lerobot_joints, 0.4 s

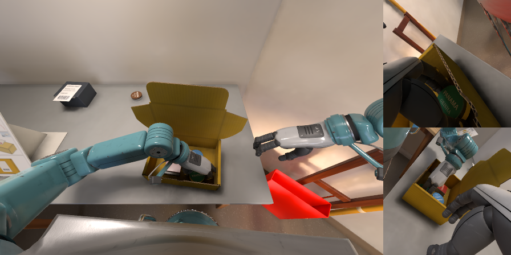R joints 24 72 -14 137 101 -66 -32, 337 -209 152, 2 10 -99, 17 98 11, 51, tips 15 14 124, 21 80 125, 4 80 125. L joints 47 28 -68 125 55 -72 -12, 305 -7 20, -1 1 -100, 4 100 1, 51, tips 15 -12 125, 22 -78 125, 4 -77 126. Torso joints 249. Base. Head 4 55. Camera 164 5 512, 57 4 -82, 7 -100 0
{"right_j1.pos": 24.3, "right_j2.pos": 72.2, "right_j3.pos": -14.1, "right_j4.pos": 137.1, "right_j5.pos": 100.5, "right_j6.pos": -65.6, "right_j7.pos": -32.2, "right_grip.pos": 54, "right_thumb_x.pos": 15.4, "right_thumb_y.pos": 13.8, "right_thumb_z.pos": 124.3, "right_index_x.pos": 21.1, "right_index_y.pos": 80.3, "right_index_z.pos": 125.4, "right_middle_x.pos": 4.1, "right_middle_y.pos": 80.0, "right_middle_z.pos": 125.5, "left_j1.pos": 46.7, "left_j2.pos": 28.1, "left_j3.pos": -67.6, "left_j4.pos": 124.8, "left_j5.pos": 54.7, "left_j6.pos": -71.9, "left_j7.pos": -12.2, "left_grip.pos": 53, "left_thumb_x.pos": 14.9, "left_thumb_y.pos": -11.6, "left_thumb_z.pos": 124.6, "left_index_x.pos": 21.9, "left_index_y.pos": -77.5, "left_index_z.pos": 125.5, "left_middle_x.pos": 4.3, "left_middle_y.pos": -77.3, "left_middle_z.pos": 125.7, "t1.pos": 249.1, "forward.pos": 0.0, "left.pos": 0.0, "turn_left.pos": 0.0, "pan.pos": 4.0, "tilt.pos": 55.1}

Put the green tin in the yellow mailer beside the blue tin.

{"right_j1.pos": 24.3, "right_j2.pos": 72.2, "right_j3.pos": -14.1, "right_j4.pos": 137.1, "right_j5.pos": 100.5, "right_j6.pos": -65.6, "right_j7.pos": -32.2, "right_grip.pos": 54, "right_thumb_x.pos": 15.4, "right_thumb_y.pos": 13.7, "right_thumb_z.pos": 124.3, "right_index_x.pos": 21.2, "right_index_y.pos": 80.4, "right_index_z.pos": 125.3, "right_middle_x.pos": 4.1, "right_middle_y.pos": 79.7, "right_middle_z.pos": 125.5, "left_j1.pos": 46.7, "left_j2.pos": 28.0, "left_j3.pos": -67.6, "left_j4.pos": 124.9, "left_j5.pos": 54.7, "left_j6.pos": -72.0, "left_j7.pos": -12.1, "left_grip.pos": 64, "left_thumb_x.pos": 15.0, "left_thumb_y.pos": -5.6, "left_thumb_z.pos": 124.5, "left_index_x.pos": 21.9, "left_index_y.pos": -85.6, "left_index_z.pos": 125.4, "left_middle_x.pos": 4.2, "left_middle_y.pos": -86.1, "left_middle_z.pos": 125.7, "t1.pos": 249.1, "forward.pos": -0.1, "left.pos": 0.0, "turn_left.pos": 0.0, "pan.pos": 3.9, "tilt.pos": 55.1}
